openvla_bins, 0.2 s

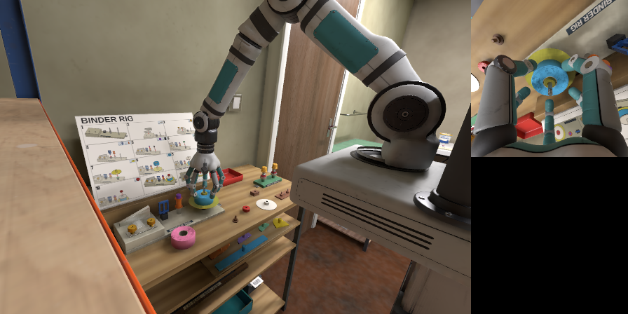R -114 121 789, -7 95 31, -67 -28 69, 76, tips 0 -46 147, 43 -14 147, 27 38 147, -27 37 147, -44 -14 147. Base. Camera 458, 7 -95 -31

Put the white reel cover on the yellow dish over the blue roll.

144 107 125 128 135 130 100 128 134 128 123 130 128 125 124 128 131 124 128 134 130 128 128 128 128
